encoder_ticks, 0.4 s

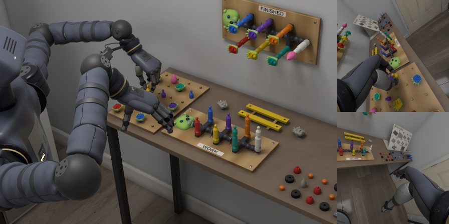R joints 125 36 -81 117 91 -97 81, 432 -88 325, 0 0 -100, 100 0 0, 96, tips 15 -12 123, 21 106 124, 4 106 125, -13 107 122, -28 104 102. L joints 104 94 -95 116 103 -62 -17, 435 384 133, 0 0 -100, -79 61 0, 5, tips 15 -32 124, 16 -59 125, 7 -44 68, -9 -40 60, -21 -39 55. Torso joints 586. Base. Camera 485 -1261 1205, 1 81 -58, 100 -5 -7
3465,2459,1123,3380,3089,940,2969,96,15,-12,123,21,106,124,4,106,125,-13,107,122,-28,104,102,3226,3116,967,3364,3223,1341,1850,5,15,-32,124,16,-59,125,7,-44,68,-9,-40,60,-21,-39,55,586,0,0,2048

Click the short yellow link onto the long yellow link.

3465,2459,1123,3380,3089,940,2969,96,15,-12,123,21,106,124,4,106,125,-13,107,122,-28,104,102,3198,2920,979,3292,3161,1384,1987,0,16,-38,122,17,-53,123,7,-44,65,-10,-41,59,-21,-40,53,586,0,0,2048
